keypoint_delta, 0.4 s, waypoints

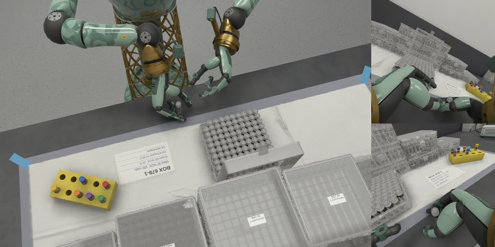R -21 694 369, 71 66 -24, -56 33 -76, 17, tips 6 14 104, 18 51 108, 5 37 56. L 17 643 409, -80 31 -52, -55 0 84, 17, tips 12 -19 105, 13 -59 106, 5 -36 63. Camera 705, -2 90 44, 100 2 0

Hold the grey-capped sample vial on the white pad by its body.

R492495509498501482492494473t500499501i500504500m500499500 L500500500502500497497500504t500500500i500501500m500500500
